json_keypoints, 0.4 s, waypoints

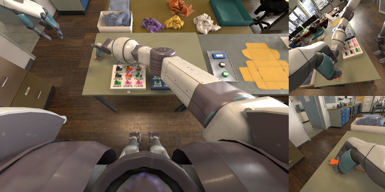R 742 422 19, -16 57 -80, 97 24 -2, 8, tips 23 37 153, 24 77 155, 8 54 87. L 554 461 353, 0 1 -100, -26 96 1, 19, tips 21 -31 153, 22 -86 155, 9 -55 93. Base. Head 0 69. Camera 92 0 696, 36 0 -93, 0 -100 0
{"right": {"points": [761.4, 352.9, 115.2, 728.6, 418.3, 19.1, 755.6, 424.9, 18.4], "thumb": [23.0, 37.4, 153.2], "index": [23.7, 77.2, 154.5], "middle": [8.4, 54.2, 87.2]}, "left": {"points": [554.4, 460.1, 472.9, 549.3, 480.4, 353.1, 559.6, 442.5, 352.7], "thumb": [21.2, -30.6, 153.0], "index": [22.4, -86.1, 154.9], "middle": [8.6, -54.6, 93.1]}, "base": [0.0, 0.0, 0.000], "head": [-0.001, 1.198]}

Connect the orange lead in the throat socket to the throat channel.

{"right": {"points": [763.1, 355.8, 126.7, 734.0, 418.5, 28.1, 753.3, 423.7, 27.7], "thumb": [22.8, 53.5, 148.6], "index": [25.7, 63.3, 150.5], "middle": [8.5, 54.2, 81.2]}, "left": {"points": [555.2, 460.4, 472.2, 549.9, 480.9, 352.4, 560.4, 442.5, 352.0], "thumb": [21.3, -29.7, 153.6], "index": [22.2, -85.8, 154.8], "middle": [8.5, -54.7, 93.3]}, "base": [0.1, 0.0, -0.001]}
